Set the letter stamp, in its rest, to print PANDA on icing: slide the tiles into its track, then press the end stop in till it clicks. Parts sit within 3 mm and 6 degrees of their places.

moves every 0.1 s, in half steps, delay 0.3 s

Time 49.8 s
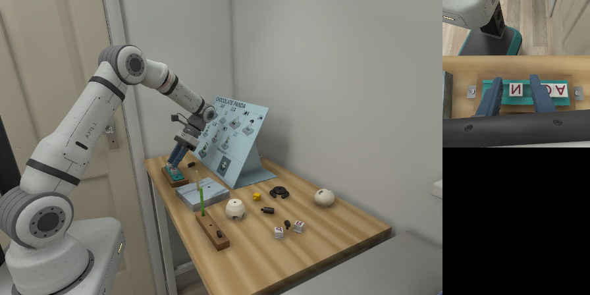C520 R447590474448577463442499581036e433502427

R491492522508434497500
R492494524506434498500
R492498526506434498500
R491500529506436498500
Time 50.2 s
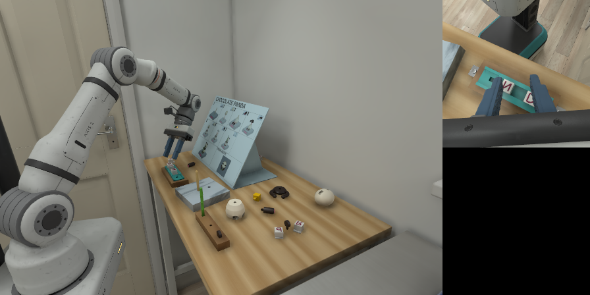C520 R445586478472580448411498546036e425502432

R489498529506436500500
R489498529506434500500
R490502531506434500500
R490502533504434499500
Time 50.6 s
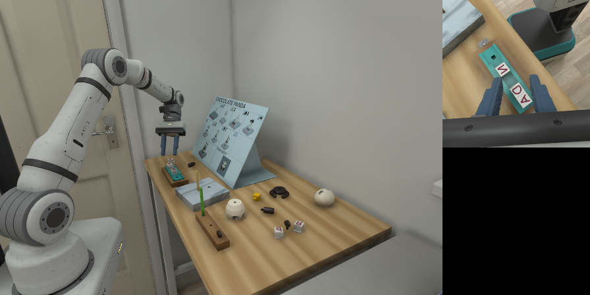C520 R443586484499583444400499499036e417502435

R489502536504434499500
R487502536504436501500
R487500536504436501500
R487502536502434499500
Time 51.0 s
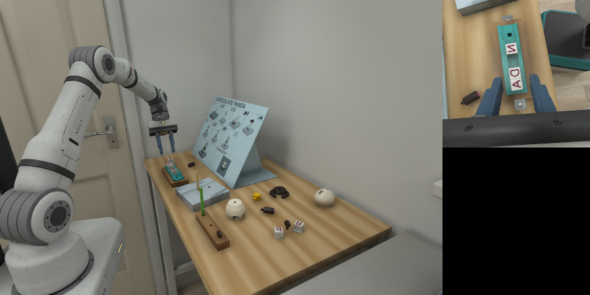C520 R441586491525584453412500452036e409500434

R485502537502434499500
R486504539502434499500
R488504538500434500500
R485506537499434498500
